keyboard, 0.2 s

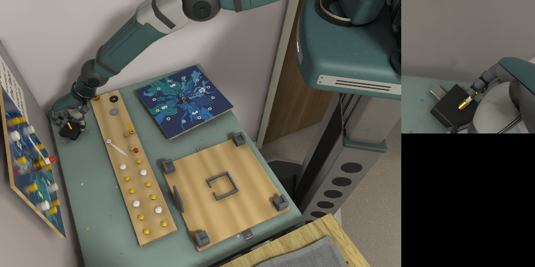R -410 820 638, -4 99 -17, -98 -1 18, 34, tips 15 13 124, 15 80 125, 6 44 69. Base. Camera 840, 0 80 60, 100 1 0

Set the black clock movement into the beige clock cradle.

> d2 f1 w1 k8 e11 j3 x15 middle 0 0 -2
